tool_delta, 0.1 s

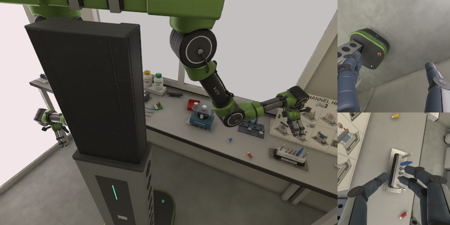R 705 659 683, 35 86 -38, -14 -35 -93, 26, tips 0 -19 145, 12 30 146, -12 18 147. L -657 898 821, 23 97 -8, -30 15 94, 126, tips 0 75 145, 12 -74 147, -12 -74 147. Base. Camera 1663, 2 63 78, 100 -4 0

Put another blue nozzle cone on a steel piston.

R476444482505504495501t500500500i500500500m500500500 L500500500 B500500500
